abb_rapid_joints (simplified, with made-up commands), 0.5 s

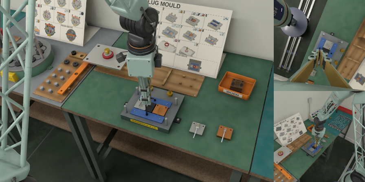R joints 13 22 131 0 28 61, 556 -123 913, -1 0 -100, 96 28 -1, 3. Torso joints 34. Base. Camera -55 -458 1672, 60 36 -72, 44 -90 -9
MoveAbsJ [13.2,22.0,130.6,-0.1,27.7,60.9], v10, fine, tool0;
g_MoveTo 3.4;
Set_torso [34.5];
Set_base [0.0,0.0,0.0];

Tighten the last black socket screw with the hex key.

MoveAbsJ [12.9,22.1,130.4,0.1,27.6,12.8], v10, fine, tool0;
g_MoveTo 0.0;
Set_base [0.0,-0.2,0.0];
